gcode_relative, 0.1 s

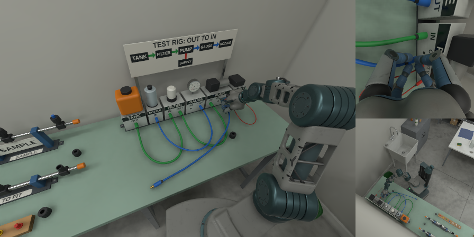R 641 -158 69, 60 19 -77, 73 -51 45, 13, tips 0 -20 157, 12 0 153, 0 12 153, -21 0 157. Base. Head -4 47. Camera 19 158 635, 68 -5 -73, -7 -100 0

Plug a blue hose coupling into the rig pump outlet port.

G91 G1 X0.0 Y0.0 Z0.0 A0.0 B0.0 C0.0 S0.0
